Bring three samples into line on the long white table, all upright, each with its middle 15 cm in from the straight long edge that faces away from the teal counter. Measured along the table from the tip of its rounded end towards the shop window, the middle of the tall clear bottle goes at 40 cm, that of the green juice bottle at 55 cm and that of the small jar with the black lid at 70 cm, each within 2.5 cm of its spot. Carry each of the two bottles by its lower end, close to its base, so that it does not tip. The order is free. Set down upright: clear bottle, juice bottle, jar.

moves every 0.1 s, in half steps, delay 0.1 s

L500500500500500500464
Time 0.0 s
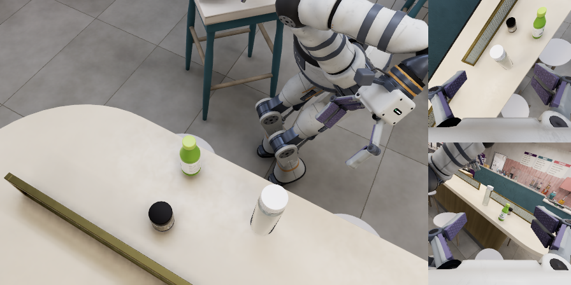C560 R509658459506507400407464492120e536671574 L562648336442573465487535593120e544618399

L500510496503500501500
L498528487505502506500
L497552475510504511500
L499572465514506515500e512496434
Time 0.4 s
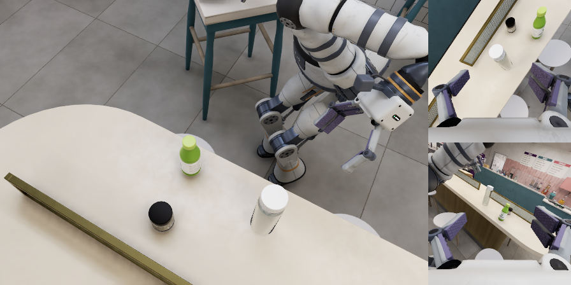C560 R509659459506507400407464492120e536671574 L562653334439572468487531594090e545618395

L496588460518508518500e519500415
L495600458519510520500e526504403
L494604461517510521500e533510399
L494606465518508523500e538518395
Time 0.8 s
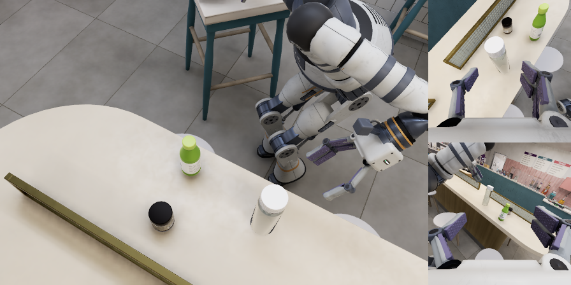C560 R509658459506507400407464492120e536671574 L560672326428566481490517598084e550618377

L492608470518508523500e542528395
L488610475518510523500e545538396
L481602480515510522500e540544409
L475594485513508518500e532548424
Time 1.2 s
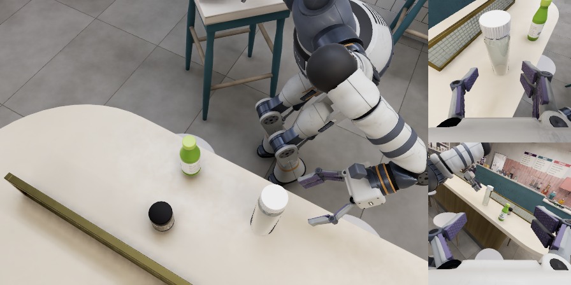C560 R509658459506507400407464492120e536671574 L558693321417555495496504600084e559625356

L473572491508504512500
L476548496503502505500
L481524498
L488512499
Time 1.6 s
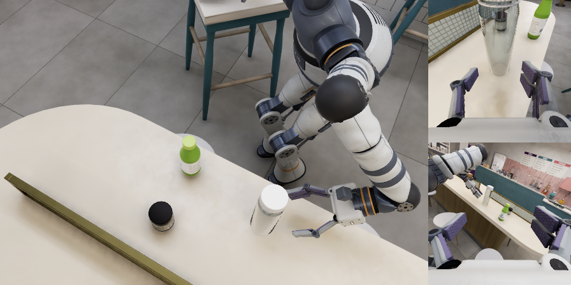C560 R509658459506507400407464492120e536671574 L553704319414550499498500600084e561631349

hold
L498502501
hold
hold
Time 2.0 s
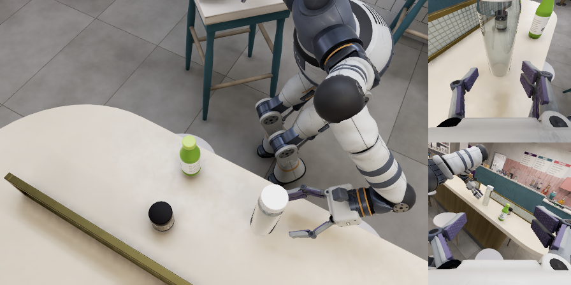C560 R509658459506507400407464492120e536671574 L552705319414551498498500600084e560631350

hold
L487508500
L469518500
L451528499
L442532499
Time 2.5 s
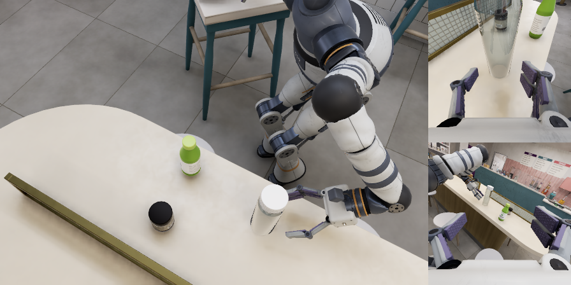C560 R509659459506507400407464492120e536671574 L548707319414551498498500600084e558632350

L442532499e472518507
L448530499
L460524500
L470518499
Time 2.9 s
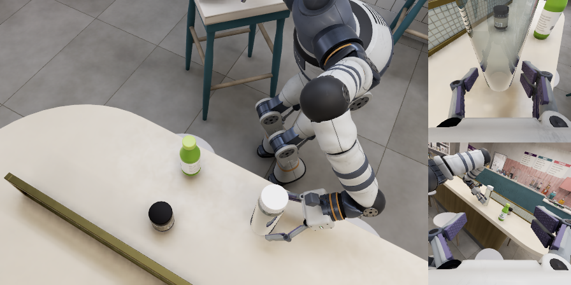C560 R509658459506507400407464492120e536671574 L537714319414551499498500600084e554635352

L485508501
hold
L500500500
hold
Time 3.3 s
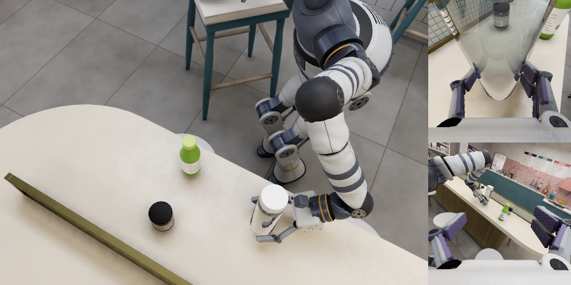C560 R509658459506507400407464492120e536671574 L534715319414551498498500600084e553635352

hold
L500500500500500500462
hold
hold
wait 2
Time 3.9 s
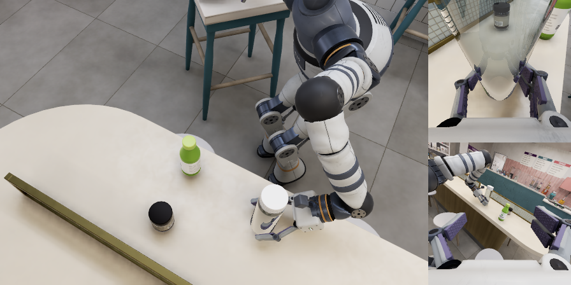C560 R509658459506507400407464492120e536671574 L534715319414551498498500600059e553635352

hold
hold
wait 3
L500484500e486500511
L500466500e476498523
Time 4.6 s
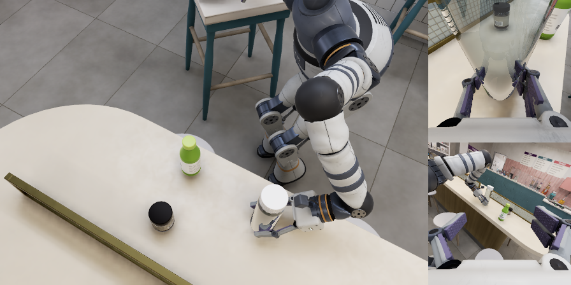C560 R509658459506507400407464492120e536671574 L534714319414551498498500600059e552635353

L500456500e480490528
L500458500e493484521
L500472500
L498488501
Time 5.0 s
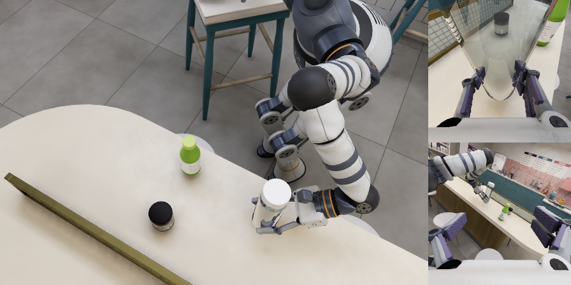C560 R509658459506507400407463492120e536670574 L535707319414551498498500600058e549632357

hold
hold
hold
L486492503500504500500
L466486508500508500500
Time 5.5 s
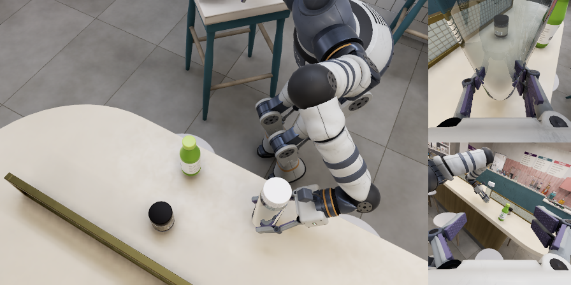C560 R509658459506507400407464492120e536670574 L534706319414551499499500600059e549632358

L444478512500512500500
L428472517500514500500
L412466520500518500500e472492547
L401464526500520500500e469496551
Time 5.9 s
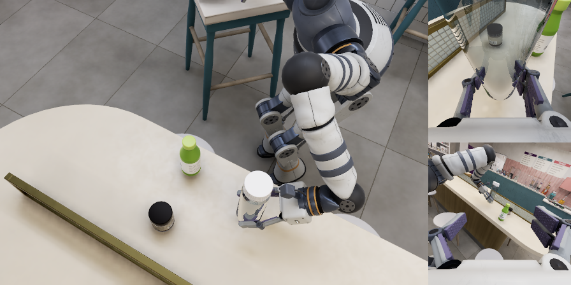C560 R509658459506507400407464492120e536670574 L520701322414551508509500600059e545630365

L396466528500522500500e473500544
L395466531499522503500e478500537
L394470534499522503500e478504533
L395474535499522503500e479510526
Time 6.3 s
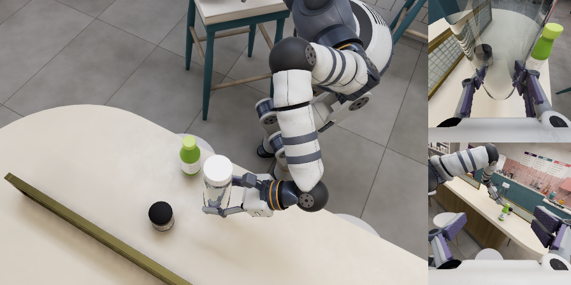C560 R509658459506507400407463492120e536671574 L499695328417551521524500597059e540630374

L396480537501522502500e478516519
L397486539501522502500e478522515
L395492544499524503500e477528511
L398502547499524503500e475534508
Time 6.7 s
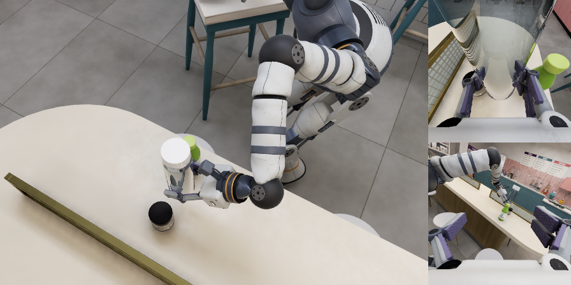C560 R509659459506507400407464492120e536671574 L478692336422551535540499592059e535634377

L401510553499522503500
L405520557501522502500
L409528560501522502500
L415536559501522502500
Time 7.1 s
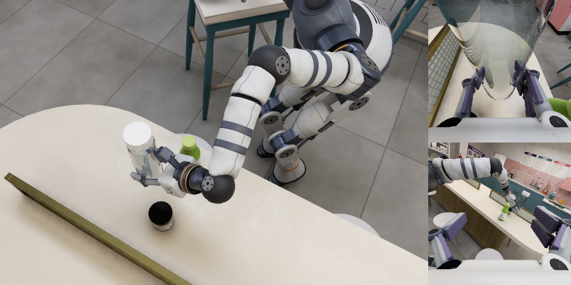C560 R509659459506507400407464492120e536670574 L459695348428551547555499584059e530643377

L425542556499520503500
L437548553499518503500e479568493
L452550543499514503500e481566494
L465554533501510502500
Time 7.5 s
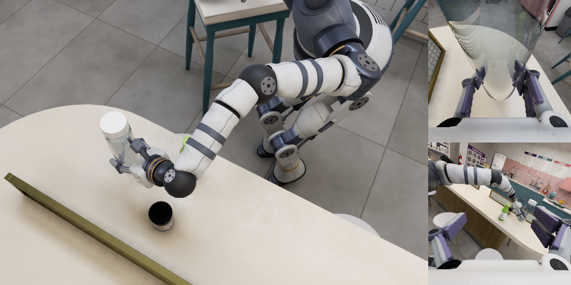C560 R509659459506507400407464492120e536670574 L446704359435551556566500575058e526656375

L477552518
L488546508501502502500
L496536500
L499528498
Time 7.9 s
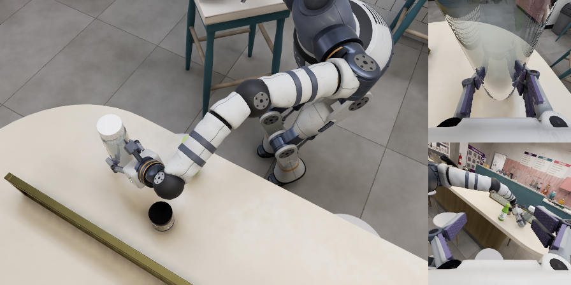C560 R509658459506507400407464492120e536671574 L443713362437550558568500574058e526664373

hold
L502506499
hold
hold
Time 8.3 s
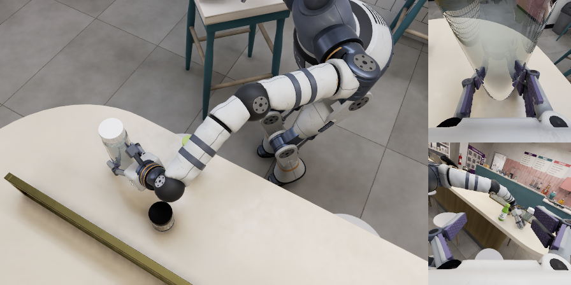C560 R509659459506507400407464492120e536671574 L443715361436551558568500574059e526665373

L500500500
L500500500500500500525
hold
hold
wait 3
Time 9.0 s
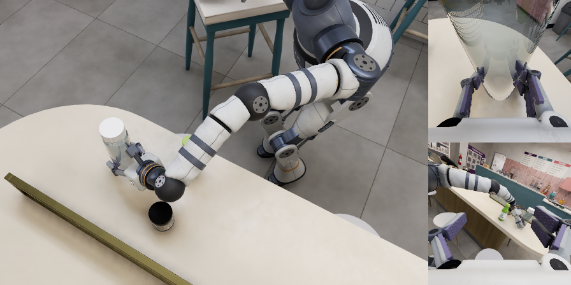C560 R509659459506507400407464492120e536671574 L443715361436550558568500574080e526665373

hold
hold
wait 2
L511486490
L523470480
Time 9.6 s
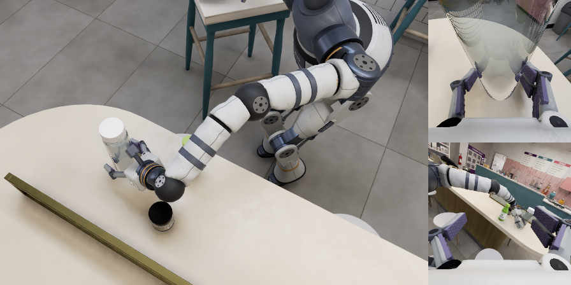C560 R509659459506507400407464492120e536671574 L443715361436550558568500574084e526664372

L538446464
L549434454499500498500
L560424444498496496500e518440496
L567426441498492496500
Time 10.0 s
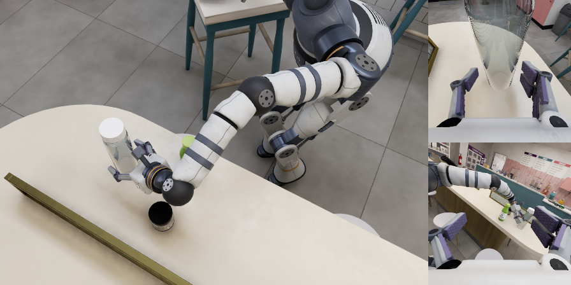C560 R509658459506507400407464492120e536671574 L451704354436551558567500574084e528654371

L574438433496484495500
L580460426495478494500
L583476420496474491500
L586488416495472489500e521468492
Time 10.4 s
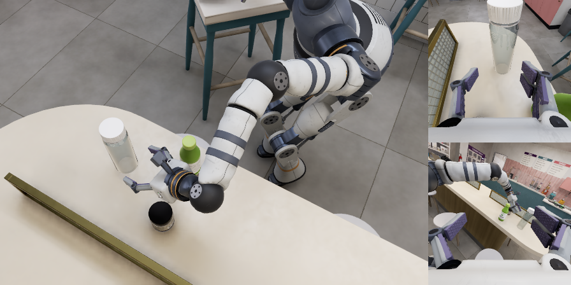C560 R509658459506507400407464492120e536670574 L466694340431554548557501582084e533642371

L585500414494472487500
L583508415494470487500
L572522420495472489500
L561534428497474488500e508508476
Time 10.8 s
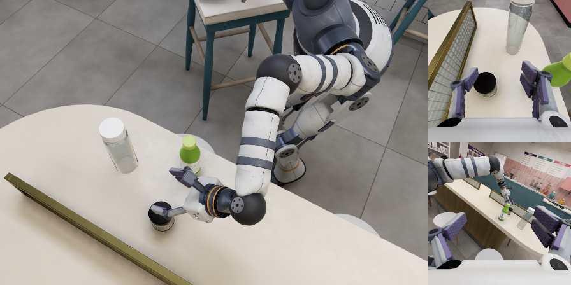C560 R509658459506507400407464492120e536671574 L482694324427560531539500592084e537638368

L530538452498482492500
L503534479497490495500
L488524499
L490512503
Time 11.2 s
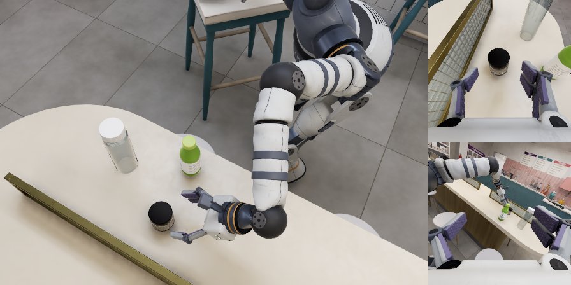C560 R509659459506507400407464492120e536671574 L487700316427564523530500595084e537641366

L496504500
hold
hold
hold
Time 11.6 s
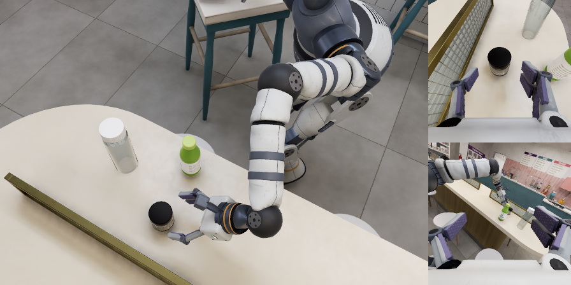C560 R509658459506507400407464492120e536671574 L486701316427564523530500596084e537641366

L489510505
L476522510
L458536514
L450544516
L450544516
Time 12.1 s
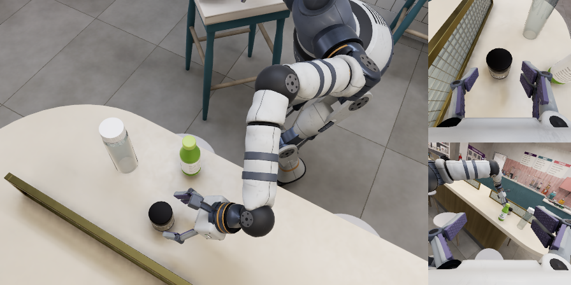C560 R509658459506507400407464492120e536671574 L480706318427565523530500595084e534645366

L458540514e482534504
L468530511501498502500e485528510
L475522508e490520503
L487510504e495508504
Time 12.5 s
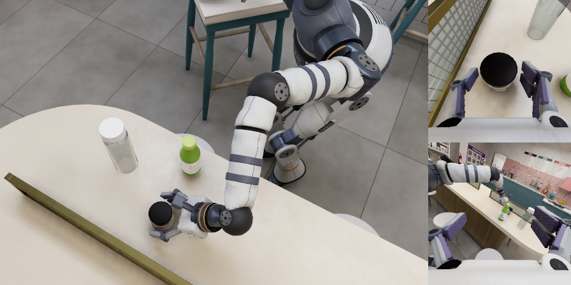C560 R509659459506507400407464492120e536671574 L472714320427564523529500596084e531651367

Le500500500
L500502500
hold
hold
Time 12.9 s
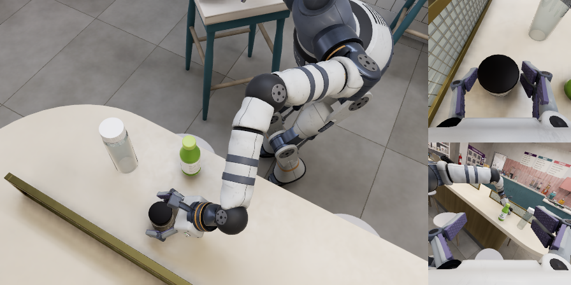C560 R509658459506507400407464492120e536671574 L471715321427564522529500596084e531651367

L500500500500500500460
L500500500500500500460
L500500500500500500460
L500500500500500500461
hold
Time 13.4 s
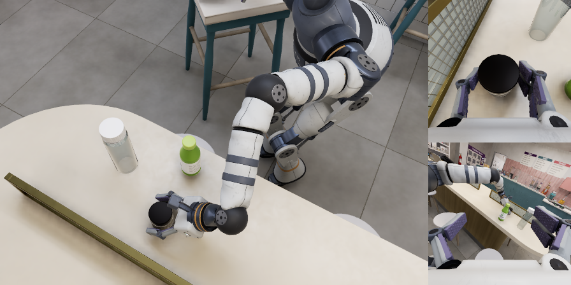C560 R509658459506507400407464492120e536671574 L471715321426564522529500596056e531651367

hold
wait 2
L500484500
L500466500
L500452500
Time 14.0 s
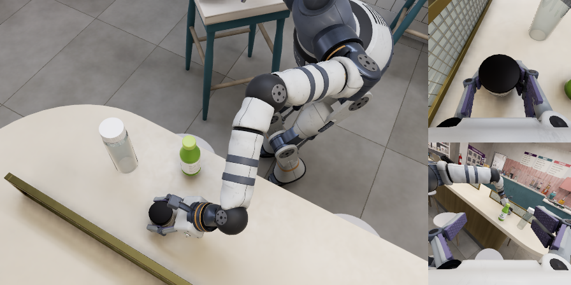C560 R509659459506507400407464492120e536671574 L471713321427564522529500596056e532649368

L500454500
L500470500
hold
hold
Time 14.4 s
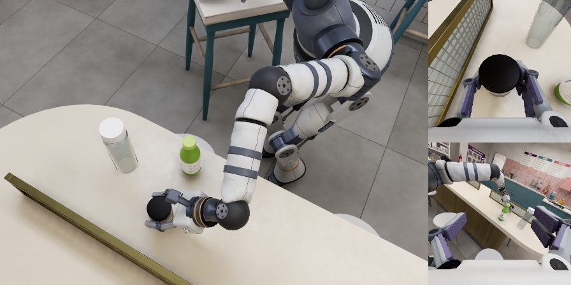C560 R509658459506507400407464492120e536671574 L471706321427564522529500596056e533646368

hold
L516498501500496500500e495496513
L535496503500492500500
L557494508500486500500
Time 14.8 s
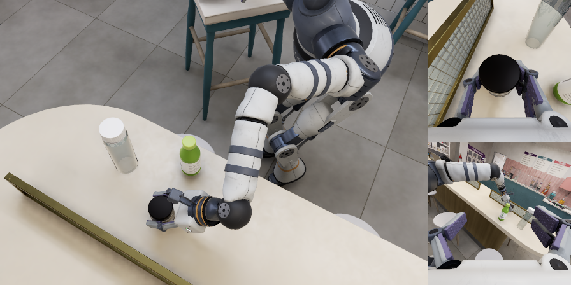C560 R509659459506507400407464492120e536671574 L474706321426564520526500596056e532645370

L573496509499482498500
L589496510499478498500e509456536
L598496510501476497500e509460533
L598496510502474499500e511464528
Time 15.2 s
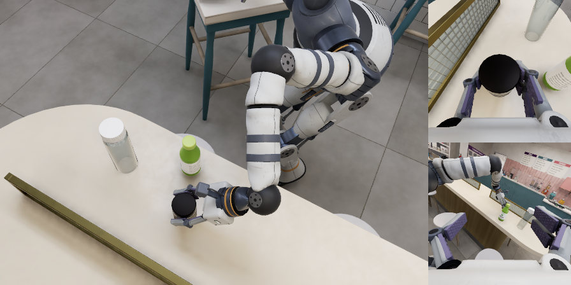C560 R509658459506507400407464491120e536671574 L491705322423564508511501599056e534636377

L588500511502478499500e511472519
L571514508501482497500
L552530506501488497500
L530540503502492499500
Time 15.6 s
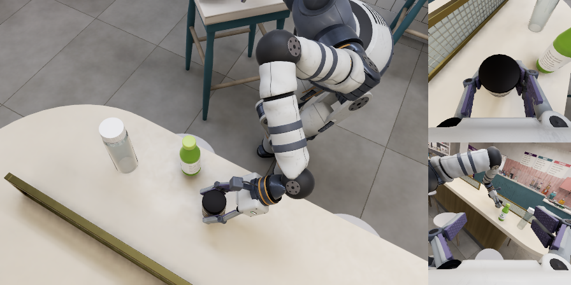C560 R509658459506507400407464492120e536671574 L505707324423564498498501600056e535633380

L514542502502496499500
L504534500
L502524499
L500512500
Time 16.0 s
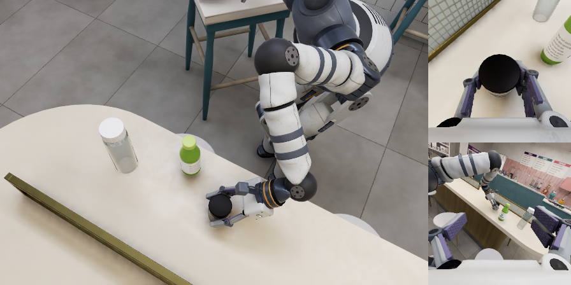C560 R509659459506507400407464492120e536671574 L507714324423564497496500600056e535636376

hold
hold
L501502502500500500528
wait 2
L500502500
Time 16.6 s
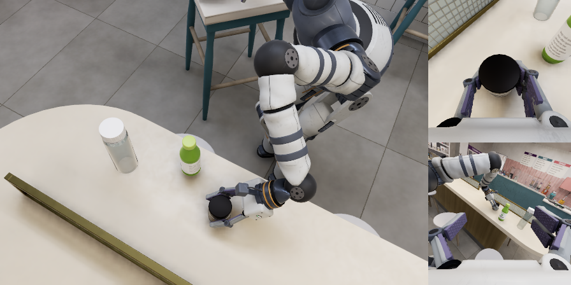C560 R509659459506507400407464492120e536671574 L507715324423564497496500600058e534636376

hold
hold
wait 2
L512486501
L525468501e508484507
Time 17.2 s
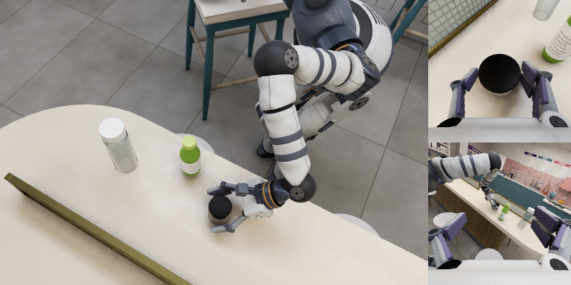C560 R509659459506507400407464492120e536671574 L507715324423564497496500600084e535635376

L541446502e513472514
L549430505500502500500e508478521
L550416516501506502500e510474524
L537416531502512504500e503482530
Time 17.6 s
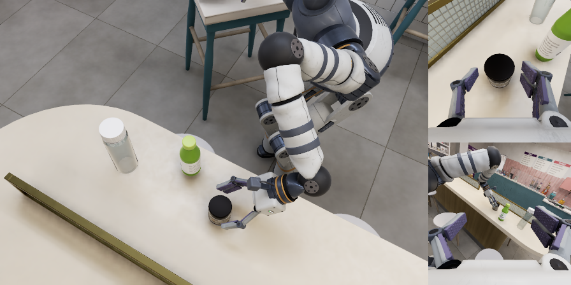C560 R509659459506507400407464492120e536671574 L515703325423564497497500600084e537631380

L509438556502522508500e500488531
L481472580501532511500e495496531
L462504592503538514500e498494523
L454526593503536514500
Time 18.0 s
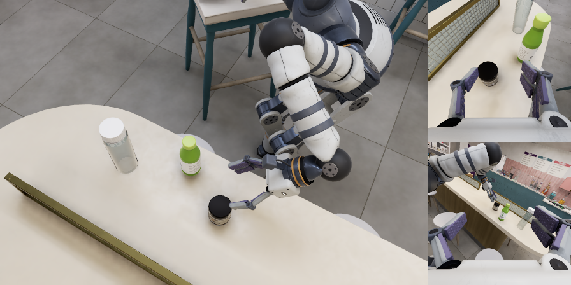C560 R509658459506507400407464492120e536671574 L516693337420560509512500599084e536628387

L452542579503530512500
L453548563504522509500
L462540541
L475528521502506504500
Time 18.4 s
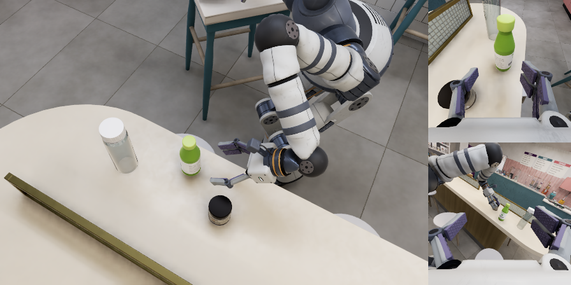C560 R509659459506507400407464492120e536671574 L507701351419554525529500596084e534632389

L485514510
L491510504
hold
L498502501
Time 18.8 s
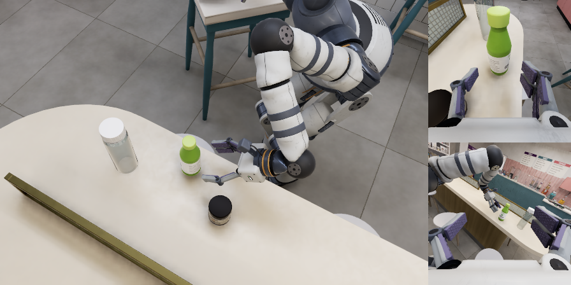C560 R509658459506507400407464492120e536671574 L504704353419553526531500595084e533633389

hold
hold
L487508504
L471518510e486516516
L454530516e481524520
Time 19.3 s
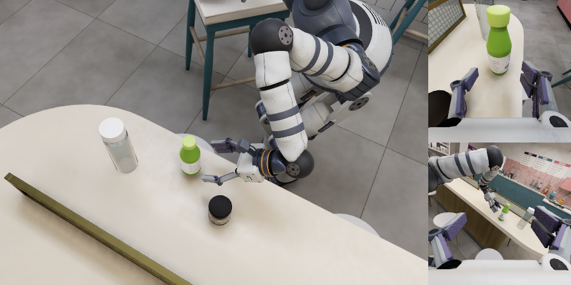C560 R509658459506507400407464492120e536671574 L502705354419553526531500595084e531634390

L447536519e480526523
L447536519e484524521
L452532516
L461524512
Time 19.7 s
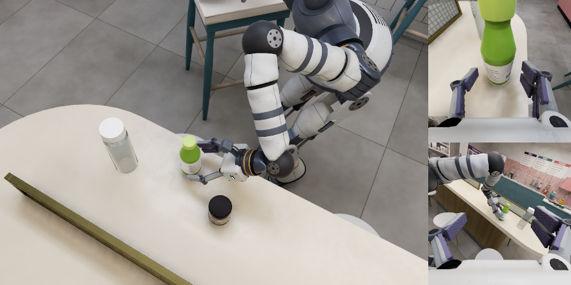C560 R509659459506507400407464492120e536671574 L492712357419553527531500595084e528640393

L471518510e497502504
hold
hold
L500500500
